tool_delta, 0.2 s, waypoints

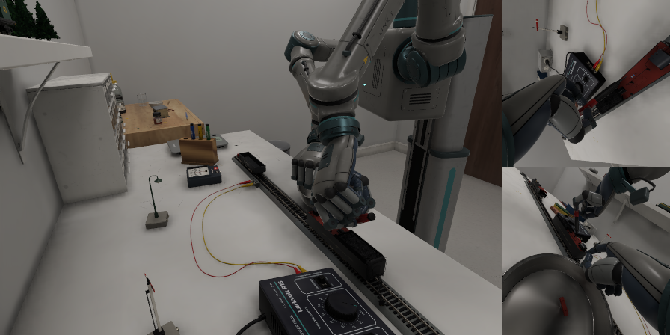R 124 329 593, -16 93 -34, -41 -37 -83, 0, tips 33 78 94, 29 110 115, 5 28 74, -8 26 69, -19 29 64. L 157 264 387, 58 74 -33, 76 -34 56, 0, tips 19 -37 104, 19 -57 104, 7 -32 70, -8 -28 64, -17 -31 57. Camera 364, -2 38 92, 100 5 0

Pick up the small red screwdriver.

R500500500t500500501m500500500r500500499l501500501 L501502502t500494496i501507496m500500501r500500499l501500501
